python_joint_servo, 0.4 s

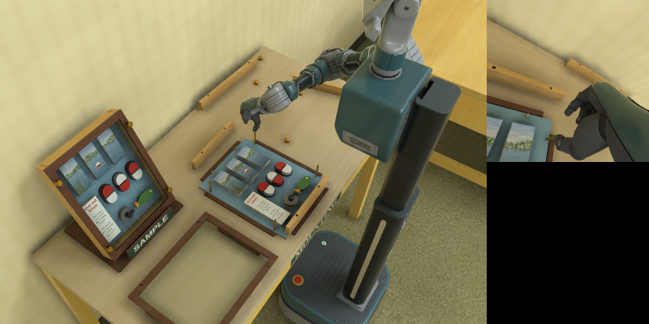R joints 48 22 -77 117 14 -108 92, 445 23 127, 1 -1 -100, 96 -28 2, 20, tips 15 23 124, 15 71 126, 6 43 74, -10 41 66, -22 39 60. Torso joints 776. Base. Camera -206 972 1326, 37 -52 -77, -81 -58 0
arm.servo_j([0.836, 0.381, -1.347, 2.049, 0.241, -1.884, 1.608])
arm.gripper.move(0.020)
arm.move_thumb(0.015, 0.023, 0.124)
arm.move_index(0.015, 0.071, 0.126)
arm.move_middle(0.006, 0.043, 0.074)
arm.move_ring(-0.010, 0.041, 0.066)
arm.move_little(-0.022, 0.039, 0.060)
torso.move(0.776)
base.move(0.000, 0.000, 0.000)

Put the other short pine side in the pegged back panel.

arm.servo_j([0.955, 0.264, -1.353, 1.693, 0.349, -1.522, 1.344])
arm.gripper.move(0.019)
arm.move_index(0.014, 0.072, 0.126)
arm.move_middle(0.006, 0.043, 0.073)
